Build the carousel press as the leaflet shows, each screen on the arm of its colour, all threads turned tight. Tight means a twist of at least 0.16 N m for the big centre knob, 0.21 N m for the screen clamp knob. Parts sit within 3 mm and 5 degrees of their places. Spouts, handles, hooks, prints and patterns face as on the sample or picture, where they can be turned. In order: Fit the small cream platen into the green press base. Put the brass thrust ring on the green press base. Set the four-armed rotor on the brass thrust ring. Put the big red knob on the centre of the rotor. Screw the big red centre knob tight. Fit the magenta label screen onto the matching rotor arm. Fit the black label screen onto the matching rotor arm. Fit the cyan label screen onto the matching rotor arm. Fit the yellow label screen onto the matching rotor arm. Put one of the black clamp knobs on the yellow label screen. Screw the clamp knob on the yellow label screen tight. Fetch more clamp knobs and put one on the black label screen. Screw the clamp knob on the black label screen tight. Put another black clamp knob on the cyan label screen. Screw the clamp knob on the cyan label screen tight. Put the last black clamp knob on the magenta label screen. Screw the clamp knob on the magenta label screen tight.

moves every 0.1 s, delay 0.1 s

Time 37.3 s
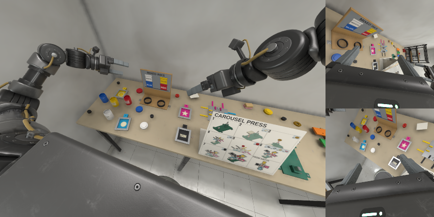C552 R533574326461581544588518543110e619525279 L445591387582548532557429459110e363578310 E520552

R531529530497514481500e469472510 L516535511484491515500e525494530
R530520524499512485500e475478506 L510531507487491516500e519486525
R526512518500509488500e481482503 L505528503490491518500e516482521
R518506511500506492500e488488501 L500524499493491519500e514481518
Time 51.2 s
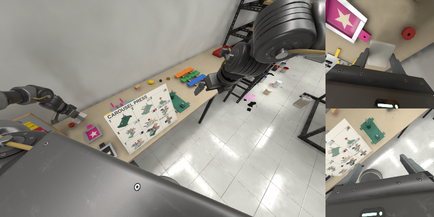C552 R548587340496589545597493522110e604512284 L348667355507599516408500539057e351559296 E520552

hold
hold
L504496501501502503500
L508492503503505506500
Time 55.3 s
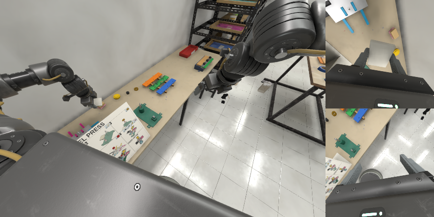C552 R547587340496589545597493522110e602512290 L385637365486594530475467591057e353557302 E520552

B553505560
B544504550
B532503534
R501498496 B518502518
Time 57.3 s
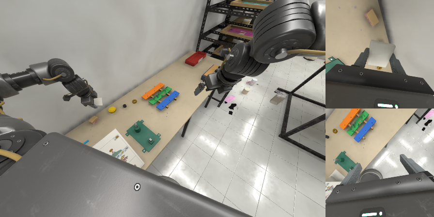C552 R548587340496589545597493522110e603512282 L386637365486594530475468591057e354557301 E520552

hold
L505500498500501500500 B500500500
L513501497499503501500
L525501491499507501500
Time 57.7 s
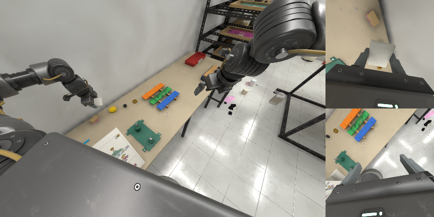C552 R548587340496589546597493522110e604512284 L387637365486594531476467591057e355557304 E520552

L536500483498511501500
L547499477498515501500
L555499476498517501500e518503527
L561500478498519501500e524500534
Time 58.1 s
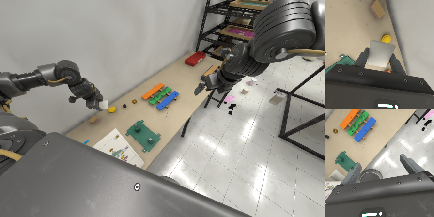C552 R548587340496589546597493522110e604512284 L403637358490595531492469595057e360559311 E520552

L563500482498519501500e532493541
L564500484498519500500e539485544
L563499485499519500500e546479546
L562500484499518499500e552477543
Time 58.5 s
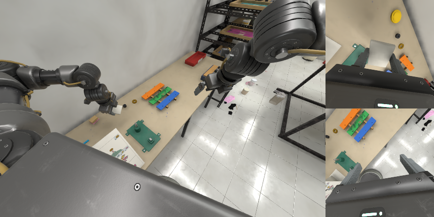C552 R548587340496589545597493522110e604512283 L428637350497595530518471594057e376554328 E520552

L558502483498517499500e555476538
L551507482496515499500e552483531
L542512482494513499500e541497522
L534517480492510499500e532509516
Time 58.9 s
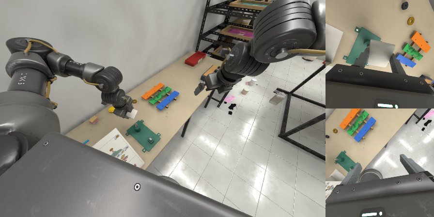C552 R548587340496589545597493522110e604512284 L448638345504596528537473589057e392547340 E520552

L527521477491509499500e524516511
L523522477490508498500e518517509
L523523477490508498500e516519506
L523522476490509498500e514525504
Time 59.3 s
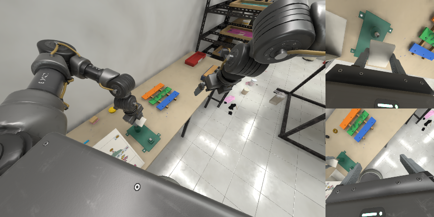C552 R548587340496589545597493522110e604512284 L461646336508599515548483586057e404552345 E520552

L524522477490509498500
L524524476490508498500
L523521478491508498500
L519518480492507498500
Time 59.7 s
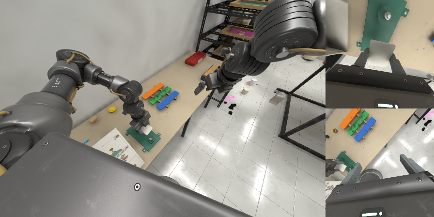C552 R548586340496589545597493522110e604511284 L472657325511599498559495580057e413564347 E520552

L515514484493505498500
L510509490496503498500
L505505495498502499500
hold
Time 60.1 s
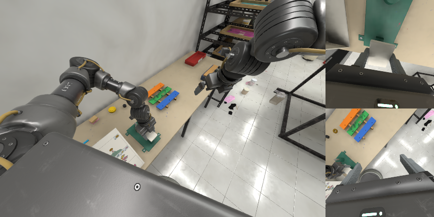C552 R548586340496589545597493522110e604511284 L477662320513599489565500576057e416569347 E520552

hold
hold
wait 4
L500501500
L499504499
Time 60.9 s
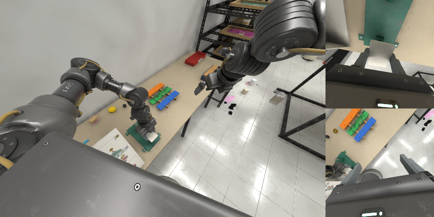C552 R548586340496589545597493522110e604511284 L477662319513598489565500576057e416569347 E520552

L499506499
L498508499
L498509499
L498509498
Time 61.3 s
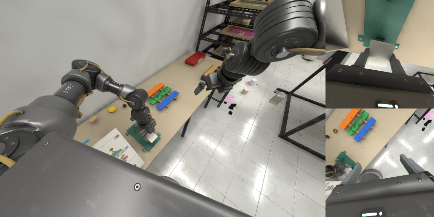C552 R548586340496589545597493522110e604511284 L477666319513599489565500576057e416572347 E520552

L499508499501500500500
L499507499
L500506499
L500504499
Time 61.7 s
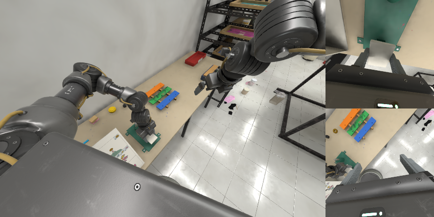C552 R548586340496589545597493522110e604511284 L476669319513599490565499576057e415574346 E520552

L500503500
hold
hold
hold
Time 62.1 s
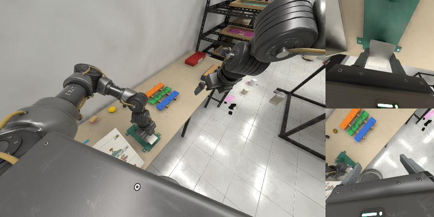C552 R548586340496589545597493522110e604511284 L476670319513599490565499576057e416575346 E520552

L500502500
L500505500
L500508500
L500508500
L500506500
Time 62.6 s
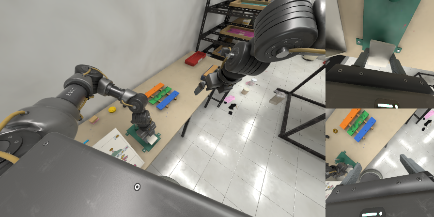C552 R548586340496589545597493522110e604511284 L476672319513599490565499576057e416577345 E520552

L500503500
hold
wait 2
L500501500500500501525
hold
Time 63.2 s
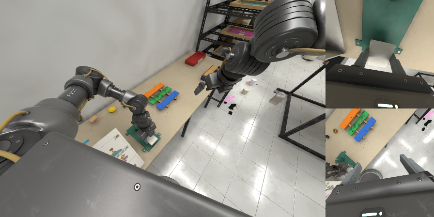C552 R548586340496589546597493522110e604512284 L476673319513599490565499576057e416577345 E520552

L500501500500500500500
hold
hold
hold
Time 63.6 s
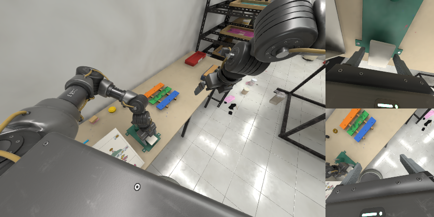C552 R548586340496589545597493522110e604512284 L476673319513599489565500576082e416577345 E520552

L500497500
L500494500e503493501
L499488501501499500500
L498482503501498500500
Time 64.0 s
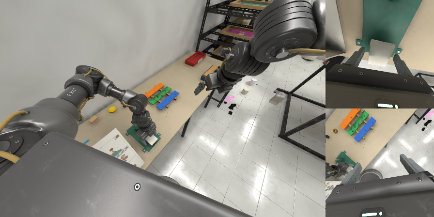C552 R548587340496589545597493522110e604512284 L476672319513599490565500576082e416577346 E520552

L495476511504494501486
L491472524507488501500
L485471536511482501500
L479471547515476501500
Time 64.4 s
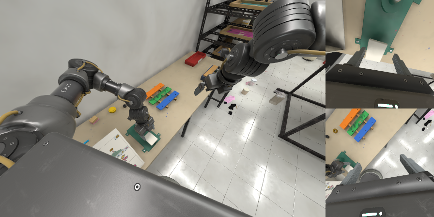C552 R548587340496589545597493522110e604512284 L473661328513599501552492585068e411567346 E520552

L476473554517472500500
R500500500 L474476558516470498500e479478494
L474482559512470497500
L473488560508470496500
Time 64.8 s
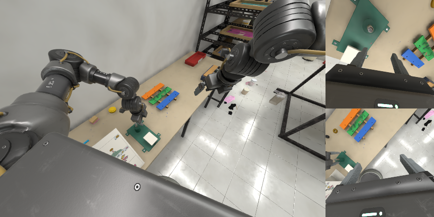C552 R548587340496589545597493522110e604512284 L464652347510597524519474595068e405560345 E520552

L472494559504470495500
L471497560502470494500
L472501560501470492500
L473506558500471491500e489503495
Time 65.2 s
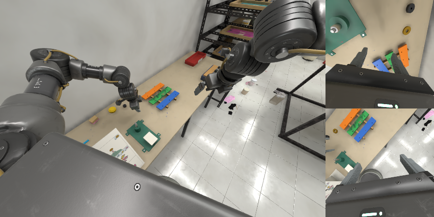C552 R548586340496589546597493522110e604512284 L451649375504595532471470591068e394558341 E520552

L475513555499473489500
L477520553498475487500
L478527549497477486500
L479531548496478485500
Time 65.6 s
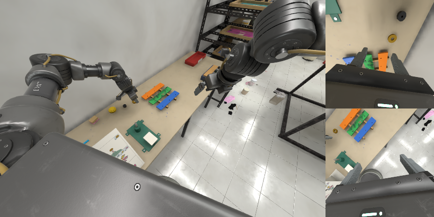C552 R548587340496589546597493522110e604512284 L442655394508595532440479577068e393561340 E520552

L483533543495481486500
L486535536496485487500
L491534525497490491500
L495532513499494495500
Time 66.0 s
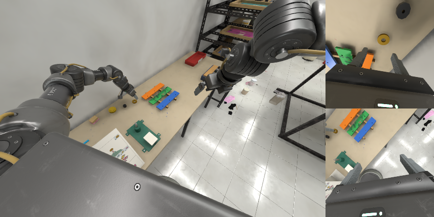C552 R548587340496589546597493522110e604512284 L435669411518594528420497560068e399571341 E520552

L500526505500497498500
L501519501
L501510500
L500505499
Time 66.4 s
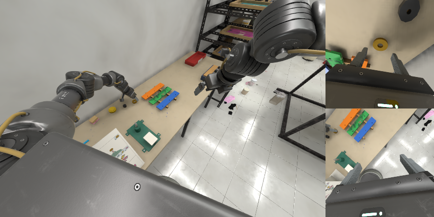C552 R548587340496589545597493522110e604512284 L434678413519594528417500556068e407581342 E520552

hold
L501500500
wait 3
L500500499
L500502497
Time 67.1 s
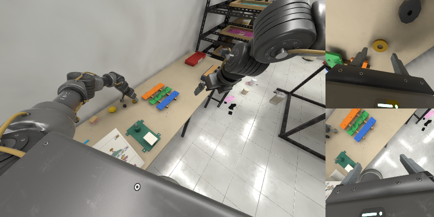C552 R548587340496589545597493522110e604512284 L434679413519594528417500556068e407581342 E520552

L500505496
L499508496
L499509498
L500509499
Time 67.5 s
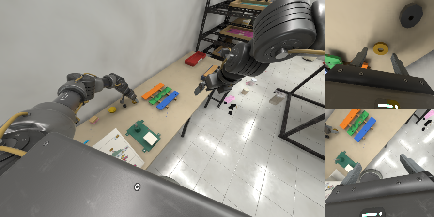C552 R548587340496589545597493522110e604512284 L434682412519594528417500556068e407583341 E520552

L501506499
hold
hold
L499499500500500500460
L499499500500500500460
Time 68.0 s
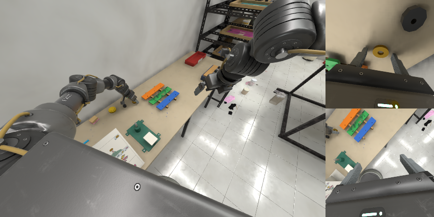C552 R548587340496589545597493522110e604512284 L434683412519594528417500556068e408584341 E520552

L500500500500500500460
L500500500500500500460
L500500500500500500460
L500499500500500500490
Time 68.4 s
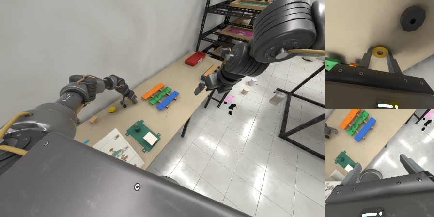C552 R548587340496589545597493522110e604512284 L434683412519594528417500556040e408584341 E520552

L500498500500500500490
L500493500500500500490
L500486500e493487502
L501476499
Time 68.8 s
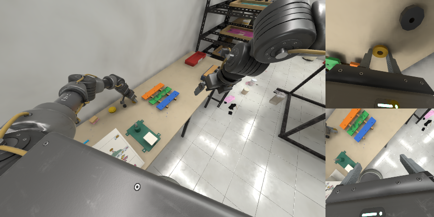C552 R548587340496589545597493522110e604512284 L434681412519594528417500556040e406582341 E520552

L500471499
L500474499
L500483500
hold
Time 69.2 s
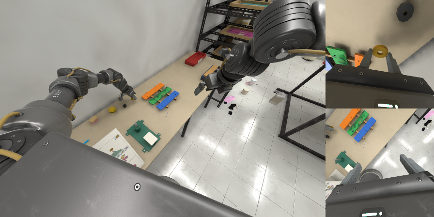C552 R548587340496589545597493522110e604512284 L434672412519594528417500556040e402576341 E520552

L500498500
hold
hold
hold
L505496495501502502500
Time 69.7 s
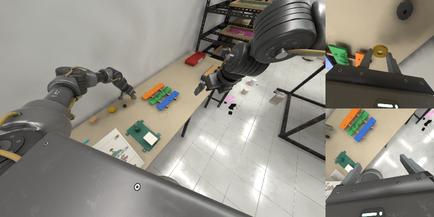C552 R548587340496589545597493522110e604512284 L434671412519594528417500556040e401575341 E520552

L511493490502503504500
L521488483504505508500
L530483476505508511500
L538479469505511512500e504482505
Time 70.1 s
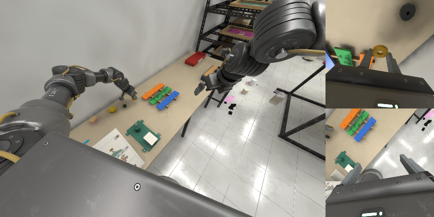C552 R548587340496589545597493522110e604512284 L440667407513594531421491560040e400571341 E520552

L543477465504512511500e512483508
L545477464502513508500e516484509
L546477463501515506500e519486509
L546477463500516504500e518488508
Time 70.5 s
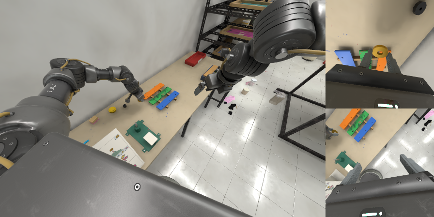C552 R548587340496589545597493522110e604512284 L455659395506594535433478571040e403566344 E520552

L548476463499517502500e522488508
L547477463499517501500e525487508
L548476462499517502500e528485510
L546477463499516502500e531486509
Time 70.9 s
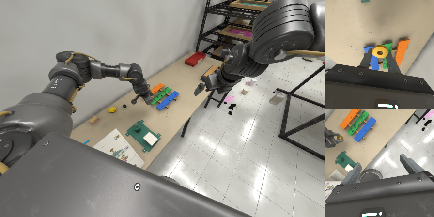C552 R548587340496589545597493522110e604512284 L476649378511594533455476586040e414559348 E520552

L547477464499516502500e535485509
L544478466500516501500e535486505
L539481469500514501500e533488505
L529485477500510500500e525490503
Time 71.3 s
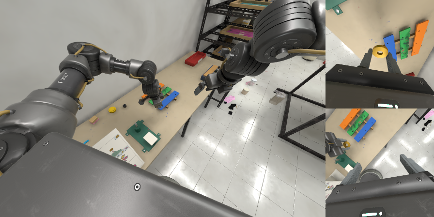C552 R548587340496589545597493522110e604512284 L492641365515594530473475593040e425555350 E520552

L518491485500506500500
L508496493
L502498498500501500500
L500500500
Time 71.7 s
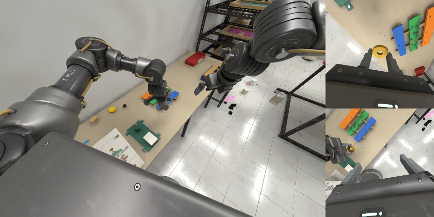C552 R548587340496589545597493522110e604512284 L501636358518594528483475595040e432552351 E520552

hold
hold
B500500503
B500500511
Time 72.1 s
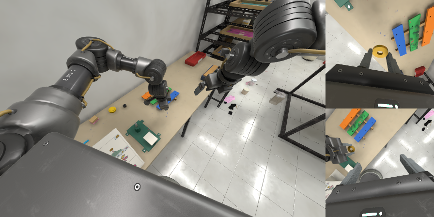C552 R548587340496589545597493522110e604512284 L501636358518594528483475595040e432552351 E520552

B500500524
R498500500 B500500538
R496500501 L497500500 B500500548
B499500558
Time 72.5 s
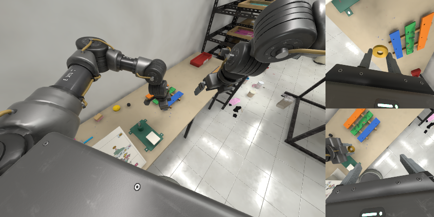C552 R548587340496589546597493522110e603512284 L501636358518594528483475595040e432552351 E520552

L498499500 B499500567
R499499499 B499500574
L499499499 B500500576
B500500579
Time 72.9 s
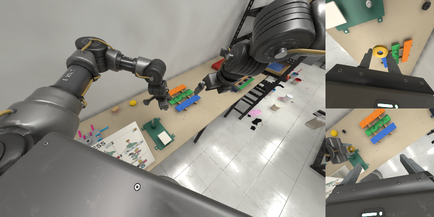C552 R547587340496589545597493522110e601512287 L501636358518594528483475595040e428552349 E520552

L499500500 B500500578
B499500576
B499500573
B499500566
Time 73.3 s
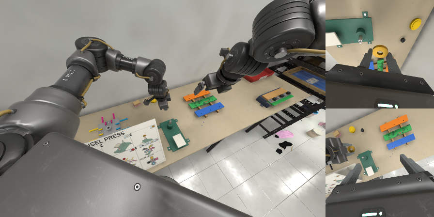C552 R547587340496589545597493522110e602512286 L501636358518594528483475595040e429552349 E520552

B500500558
B500500548
B500500536
B499500524
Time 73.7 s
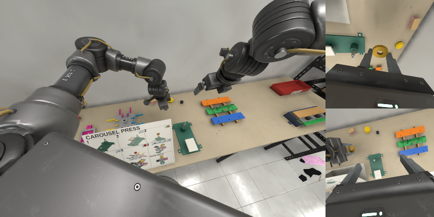C552 R548586340497589545597492522110e604512284 L501636358518594528483475595040e433552351 E520552

R503500499 L502499499 B500500510
R503500498 L503499498
L503499499
hold
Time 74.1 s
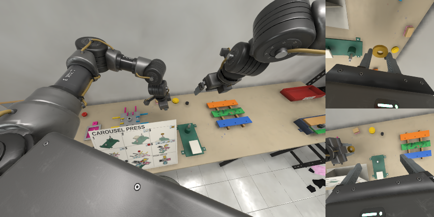C552 R548587340496589545597493522110e604512284 L501636358518594528483475595040e433552351 E520552

hold
hold
R499499499
hold
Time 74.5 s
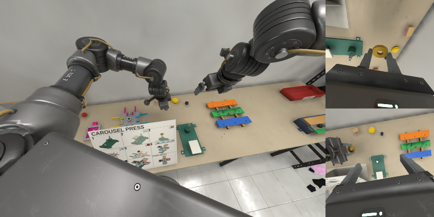C552 R548587340496589545597493522110e604512284 L501636358518594528483475595040e433552351 E520552

hold
hold
hold
R506499503500501500500 L503495498500501500500
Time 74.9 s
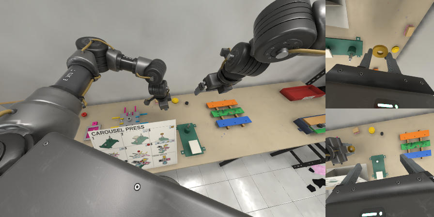C552 R548587340496589545597493522110e604512284 L501636358518594528483475595040e432552351 E520552

R514499506500503500500 L508489496499502500500
R527499508499505500500 L518484492499504499500
R538499508499507500500 L528483488499506499500e522481499
R546499503500508500500 L539486482499508498500e531480498
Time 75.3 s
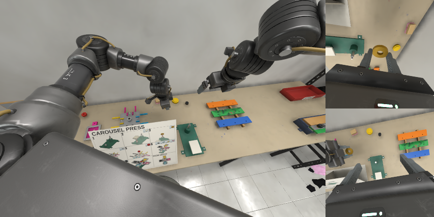C552 R554586342498589545598493519110e607513282 L505633357519594527486476596040e436549351 E520552

R548499497500509499500e521492478 L547491478499510498500e537487498
R543499491500508499500e519489478 L551496475496512497500e536499496
R533498488500507499500e516493481 L551499474493513496500e532507496
R520500490500505499500e513499488 L544506477490513496500e524518497
